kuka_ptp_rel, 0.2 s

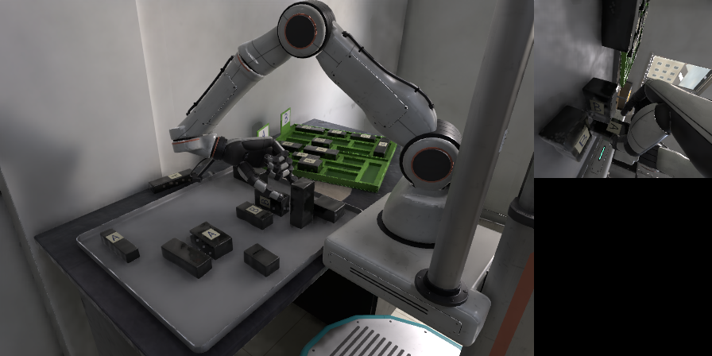R joints -24 44 93 -76 143 36, 380 86 86, -90 -6 -43, 7 -100 0, 32, tips 21 30 177, 21 104 178, 9 62 105, -14 57 94, -30 55 84. Torso joints 427. Camera -193 732 573, 62 -63 -46, -71 -70 0

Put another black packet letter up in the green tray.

PTP_REL {A1 -0.17, A2 -0.10, A3 0.30, A4 0.17, A5 -0.33, A6 0.50}
GRIP(32.7)
SET_thumb({thumb_x 0.0, thumb_y -2.5, thumb_z 0.0})
SET_index({index_x 0.1, index_y 1.7, index_z 0.0})
